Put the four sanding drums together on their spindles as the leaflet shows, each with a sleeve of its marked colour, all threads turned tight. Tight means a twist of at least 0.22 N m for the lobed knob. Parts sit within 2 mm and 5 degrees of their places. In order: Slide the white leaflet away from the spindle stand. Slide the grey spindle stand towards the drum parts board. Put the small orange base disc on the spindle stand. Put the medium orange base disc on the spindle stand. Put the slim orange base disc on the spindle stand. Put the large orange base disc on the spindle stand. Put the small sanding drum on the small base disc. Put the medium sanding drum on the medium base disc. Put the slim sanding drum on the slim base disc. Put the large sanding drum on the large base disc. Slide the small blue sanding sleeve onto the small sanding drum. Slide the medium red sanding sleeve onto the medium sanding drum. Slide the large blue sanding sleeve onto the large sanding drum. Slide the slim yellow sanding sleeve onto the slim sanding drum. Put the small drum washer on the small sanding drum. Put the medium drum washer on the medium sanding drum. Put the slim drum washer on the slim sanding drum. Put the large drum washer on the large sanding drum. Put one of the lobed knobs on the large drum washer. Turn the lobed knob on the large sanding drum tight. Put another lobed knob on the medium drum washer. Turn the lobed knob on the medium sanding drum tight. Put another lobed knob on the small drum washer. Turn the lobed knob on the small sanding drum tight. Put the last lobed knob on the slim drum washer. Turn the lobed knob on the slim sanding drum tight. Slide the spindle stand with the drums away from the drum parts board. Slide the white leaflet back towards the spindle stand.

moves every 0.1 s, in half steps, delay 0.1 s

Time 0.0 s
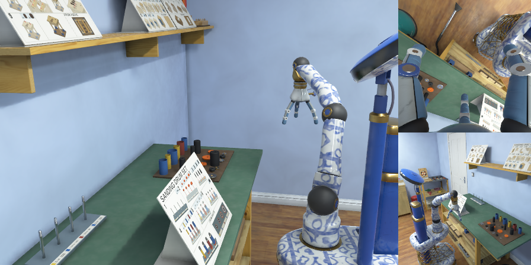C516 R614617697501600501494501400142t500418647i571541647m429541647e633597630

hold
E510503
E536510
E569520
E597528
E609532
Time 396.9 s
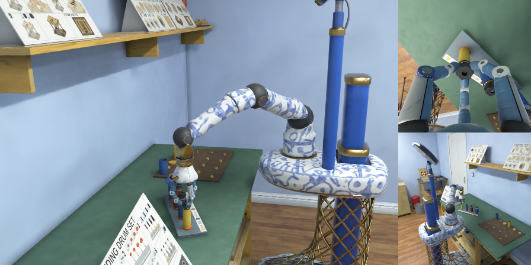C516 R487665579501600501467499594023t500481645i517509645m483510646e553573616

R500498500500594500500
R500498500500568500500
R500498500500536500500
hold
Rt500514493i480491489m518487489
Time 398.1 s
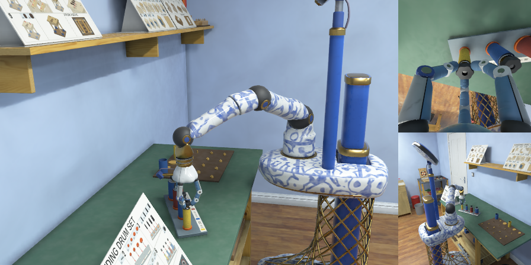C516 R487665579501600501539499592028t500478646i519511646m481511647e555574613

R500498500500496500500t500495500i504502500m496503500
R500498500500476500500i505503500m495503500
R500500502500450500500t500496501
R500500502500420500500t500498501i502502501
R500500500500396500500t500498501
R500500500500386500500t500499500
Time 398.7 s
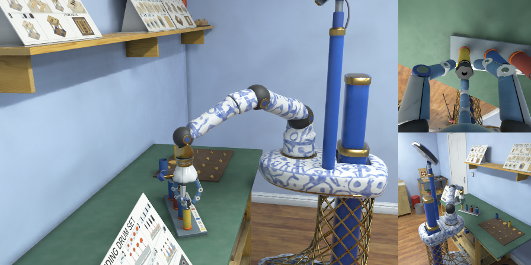C516 R487665579501600501505499600039t500473646i524514646m476514646e554574615

R500500500500382500500
R500498500500382500500
R500498500500382500500
R500498500500382500500
R500500502500382500500
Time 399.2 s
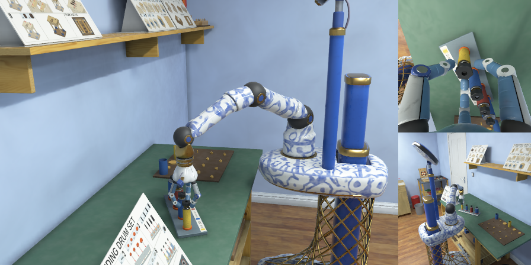C516 R487665579500600501421499561041t500472647i524514647m476514646e551572619

R500500502500382500500
R500500500500382498500
R500498500500382498500
R500500500500382500500
R500500500500382500500
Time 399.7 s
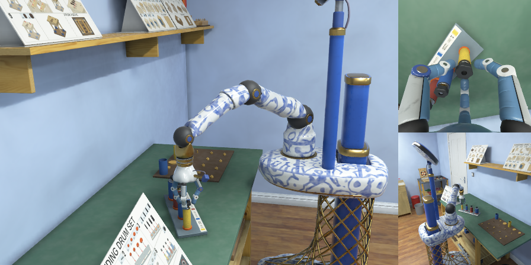C516 R487665579501600501415501448041t500472647i524514647m476514646e547571625

R500500500500384500500
R500500502500384500500e489502513
R500500502500382500500
R500498500500382500500
R500498500500382500500
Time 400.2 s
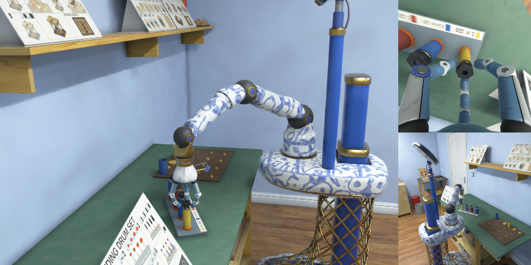C516 R487665579501600500507500400041t500472647i524514647m476514646e544571629

R500500500500382500500
R500500500500382500500
R500500500500384500500
R500500500500386500500t500503500i498498500m502499500
R500498500500406500500t500505500i496497500m504498500
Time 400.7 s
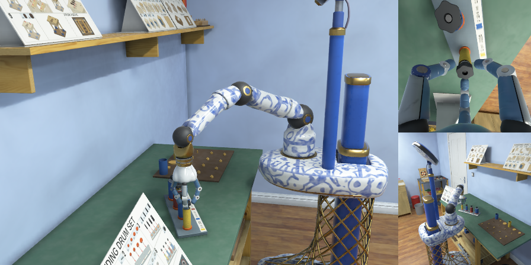C516 R487665579502600500591499460041t500472647i524514647m476514646e540574634

R500498500500432500500i496497500
R500500502500464500500t500505500i495497500m504498500
R500500500500492500500t500505500i495498500m504497500
R500500500500524500500i496498500
R500500500500552500500t500503498i494497497m504497498
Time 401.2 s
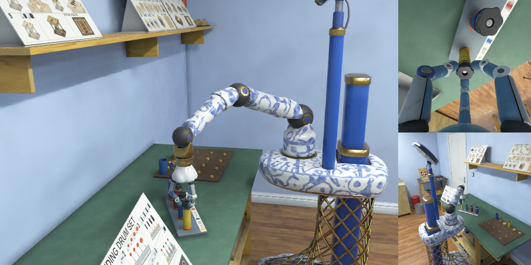C516 R487664579502600501599498511028t500479647i519511647m480512646e538575636

R500500500500582500500t500511494i484491491m514491492
R500500500500604500500t500515493i479489488m519488489
R500498500500616502500t500516492i478489487m520487488
R500498500500618502500t500518491i475487485m522486486
R500498500500618500500
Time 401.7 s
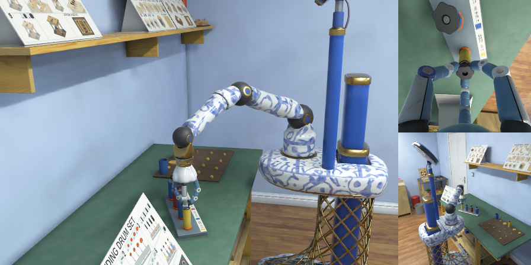C516 R487665579502600500585499447024t500481645i518509646m483511645e541573633

R500498498500618500500i475488485
R500498498500618500500t500517491m521487487
R500498498500618500500
R500498500500618500500
R500498498500618500500
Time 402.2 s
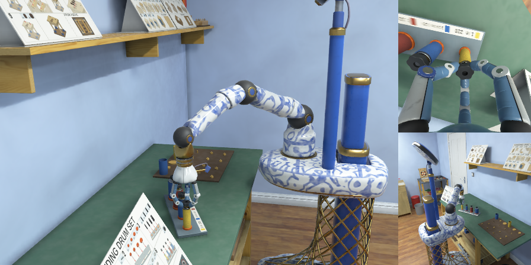C516 R487665579501600501481501402023t500481645i518509646m483510645e544572628

R498498499500618500500i476489486
R498498500500618502500
R500498500500618502500
R498498500500618500500
R498498500500618500500
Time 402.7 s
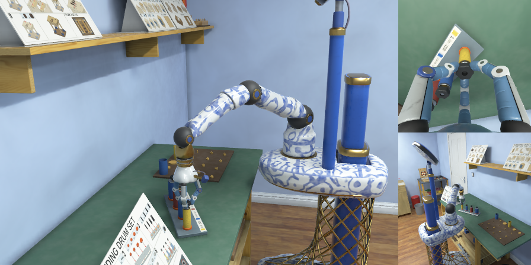C516 R487665579501600501404501471023t500481645i517509646m483510645e548571623

R498498500500618502500
R498498500500618502500
R498498500500618500500
R500498500500618500500
R500498500500618500500
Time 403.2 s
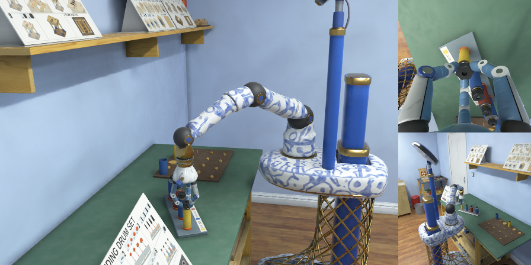C516 R487665579501600501430500571023t500481645i517509646m482510645e551572619

R500498502500618500500e517508477
R500498502500614500500
R500498500502594501500
R500498500502568500500
R500498500500538500500
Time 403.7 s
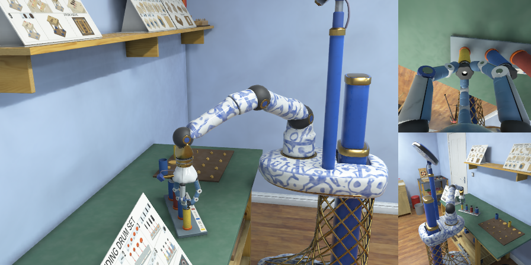C516 R487665579501600501517499598023t500481645i517509646m482510645e555574614

Rt500515493i480490488m519489489
Rt500511495i484492491m515491492
hold
Rt500512495
Ri483491491m516491492
Rt500506497i491495496m508495496
Rt500500499i499500500m501500500
Rt500499500i501500500m499500500
Rt500499500i501501500m499501500
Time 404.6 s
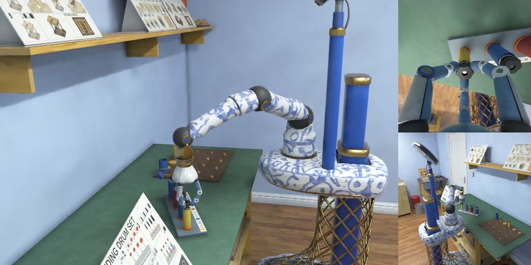C516 R487665579501600501540499592025t500480646i518510646m481510646e555575613

R500498500500498500500t500498500i501501500m499501500
Rt500497500i502501500m498501500
R500500502500486500500t500495500i505503500m496502500
R500500502500466500500t500495501m496502500
R500500500500436500500
